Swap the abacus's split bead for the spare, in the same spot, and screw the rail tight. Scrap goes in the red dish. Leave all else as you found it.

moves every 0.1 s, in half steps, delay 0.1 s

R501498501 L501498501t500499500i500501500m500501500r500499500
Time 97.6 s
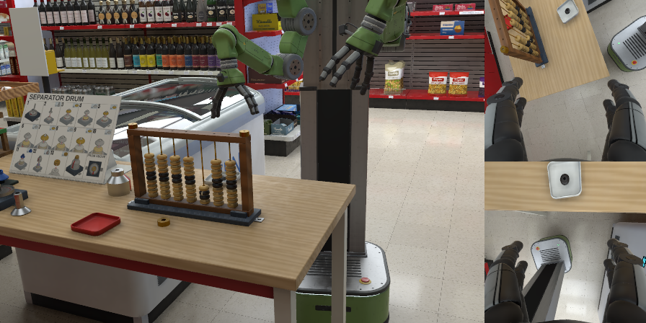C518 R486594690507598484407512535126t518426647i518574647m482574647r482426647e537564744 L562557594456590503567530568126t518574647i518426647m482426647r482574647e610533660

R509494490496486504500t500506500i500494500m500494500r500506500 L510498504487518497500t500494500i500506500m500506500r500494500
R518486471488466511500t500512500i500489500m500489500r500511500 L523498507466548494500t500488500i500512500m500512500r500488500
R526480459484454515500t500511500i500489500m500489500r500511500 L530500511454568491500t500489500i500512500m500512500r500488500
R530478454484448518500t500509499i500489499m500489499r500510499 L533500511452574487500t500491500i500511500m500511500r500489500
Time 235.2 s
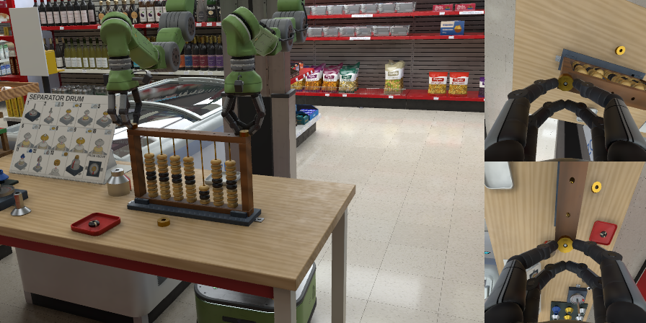C518 R413579605500600500462500408020t518482646i518518647m482506642r482495643e432543676 L496579573500600500404499528019t519518646i518482646m482494642r482506642e521527646

R505498507501528499500t500499500i500501500m500501500r500499500 L506498500499528499500t500501500i500499500m500499500r500501500
R502498504t500498500m500501500r500499500 L501498501t499501500i500499500m500499500r500501500
Rt500498500i500501500m500502500r500498500 L500498503500500500500t499501500i500498500m500498500r500502500
Rt500498500i500502500m500502500r500498500 Lt499502500i500498500m500498500r500502500
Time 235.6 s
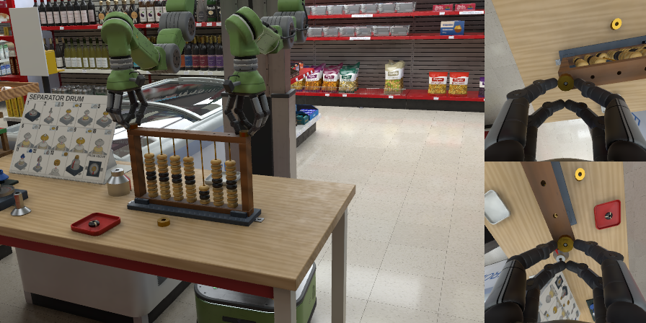C518 R413579607500600500434500425024t518481646i518520647m482508643r482493643e432544677 L497579573500600500418500557024t519520646i518480646m482492642r482507642e522526646

Rt500495500i500505500m500508501r500492501 Lt500505500i500495500m500492501r500508501
Rt500495500i500506499m500512502r500486502 Lt500505500i500495500m500488503r500512503
Ri500503500m500512503r500486503 Lt500503500i500497500m500488503r500513503
Rm500509502r500489502 Lm500490503r500510503
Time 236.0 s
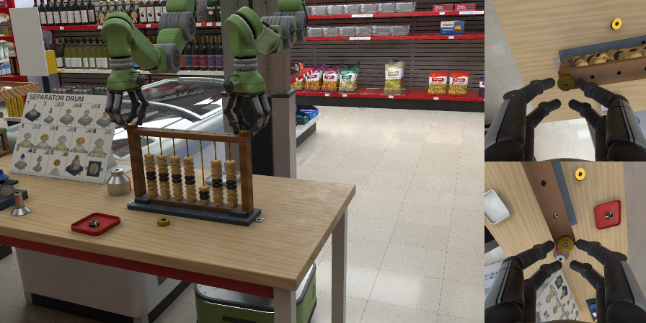C518 R413579607500600500434500425033t518476646i518525646m482517644r482484644e432544677 L497579573500600500418500557033t518525647i518476646m482484644r482516644e522526646

Rt501500500m500506501 Lr500507502
Rm500504501r500497501 Lm500496501
hold
hold
R497498497500450500500r500499500 L495498506500450500500
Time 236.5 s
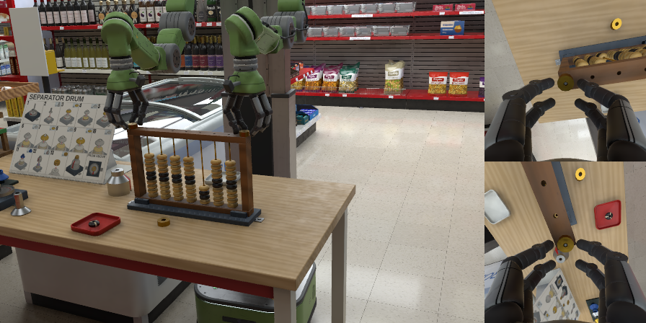C518 R413579607500600500434500425034t519475646i518525647m482525646r482476647e432544677 L497579573500600500418500557034t518525647i518475646m482476646r482524646e522526646

R495498490500402500500 L488498508500402500500
R495496485500382500500 L482498505500382500500
R498496485500380500500t500502500i500497500m500497500r500503500 L480498504500380500500t500497500i500502500m500502500r500498500
R503498484499380499500t500508500i500491500m500492500r500509500 L482498500500380500500t500492500i500508500m500508500r500492500
